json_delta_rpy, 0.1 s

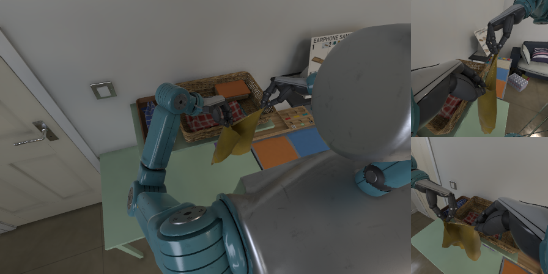R 348 -97 634, -8 57 -82, 99 15 0, 0, tips 13 48 123, 22 48 125, 5 51 126. L 349 26 585, -40 -43 -81, -71 71 -3, 0, tips 14 -45 122, 22 -55 124, 4 -55 124. Base. Camera -12 260 1095, 53 -24 -81, -33 -94 6

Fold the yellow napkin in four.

{"right": {"position": {"x": 0.2, "y": 3.0, "z": 2.9}, "rotation": {"roll": -0.6, "pitch": -0.3, "yaw": 0.0}}, "left": {"position": {"x": 0.5, "y": -1.4, "z": -1.9}, "rotation": {"roll": -0.5, "pitch": 0.2, "yaw": 0.0}}}
